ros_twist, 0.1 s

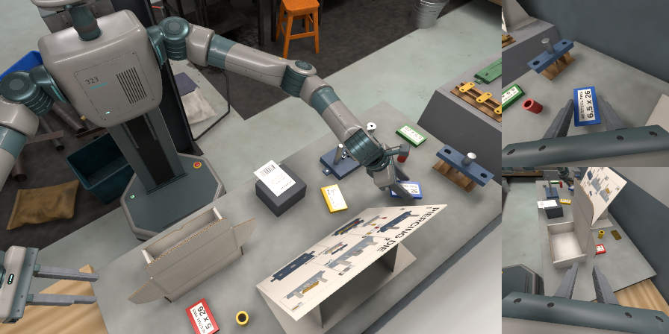R 692 -248 213, 25 62 -74, 93 -37 0, 36. L 828 627 44, 42 54 -73, 79 -61 0, 56. Base. Camera 1036 -3 905, -51 25 -82, 51 86 -5

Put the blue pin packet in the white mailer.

right_twist: {linear: {x: 0.000, y: 0.000, z: 0.000}, angular: {x: 0.00, y: 0.00, z: 0.00}}
right_gripper: {position: 0.036}
left_twist: {linear: {x: -0.105, y: -0.193, z: 0.102}, angular: {x: 0.01, y: 0.00, z: -0.32}}
left_gripper: {position: 0.047}
cmd_vel: {linear: {x: 0.000, y: 0.000}, angular: {z: 0.00}}
